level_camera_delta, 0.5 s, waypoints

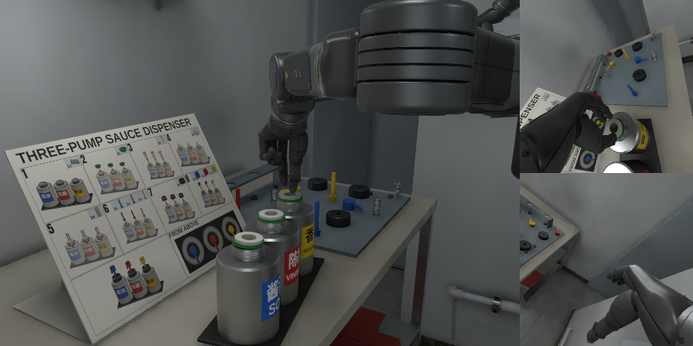R 623 51 1443, 0 100 0, -83 0 56, 96, tips 15 -12 123, 21 106 124, 4 106 125, -13 107 122, -28 104 102. L 56 247 825, 0 100 1, 12 1 -99, 27, tips 15 -26 125, 24 -68 126, 6 -68 126, -10 -40 66, -21 -39 60. Base. Camera 421, 0 27 96, 100 0 0

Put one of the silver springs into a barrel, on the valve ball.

R500500501t500500500 L614528632499520500506t500503500i500497500m500498500r500500500l500500500 B500500500
